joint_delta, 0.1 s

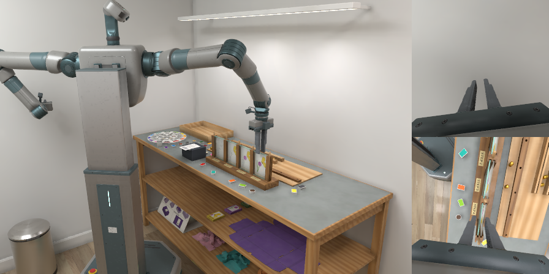R joints 71 126 -118 104 -88 45 -70, 57 -733 183, 1 1 -100, 70 -71 0, 26. L joints 16 98 -92 129 121 96 146, 361 651 361, 87 49 4, 50 -87 -1, 22. Torso joints 905. Base. Camera -1623 -721 774, 94 15 -30, 15 -99 -2

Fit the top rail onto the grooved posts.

R479504551512513531506500 B500500500
